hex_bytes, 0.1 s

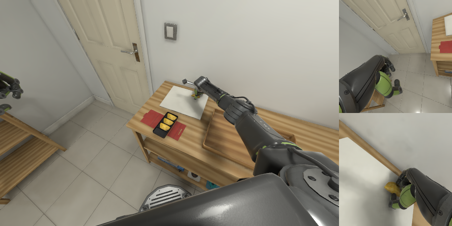R 206 586 658, -1 100 1, 37 -1 93, 18, tips 17 24 107, 17 69 108, 6 44 74, -10 40 66, -21 39 59. L -412 217 211, -1 100 0, 24 1 -97, 15, tips 17 -26 107, 18 -68 108, 6 -43 74, -10 -40 66, -22 -39 60. Base. Head -14 50. Camera 593, 0 77 64, 100 0 0

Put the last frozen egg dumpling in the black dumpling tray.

800800800800800800D3C7ED7957FA8008127F98008008008008008008008008007FC803800800800800D92800800800800800800800800800800800800800800800800800800800800
